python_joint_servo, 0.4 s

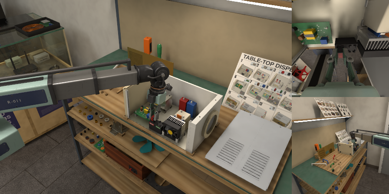R joints 34 89 140 141 -6 -97 -34, 628 -413 91, -17 -1 -99, 0 -100 1, 15. Torso joints 701. Base. Camera -32 -926 829, 61 52 -60, 63 -77 -2
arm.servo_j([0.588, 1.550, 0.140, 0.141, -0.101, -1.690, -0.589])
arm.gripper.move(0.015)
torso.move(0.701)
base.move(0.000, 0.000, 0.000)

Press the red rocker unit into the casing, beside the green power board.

arm.servo_j([0.588, 1.549, 0.140, 0.141, -0.100, -1.691, -0.589])
arm.gripper.move(0.030)
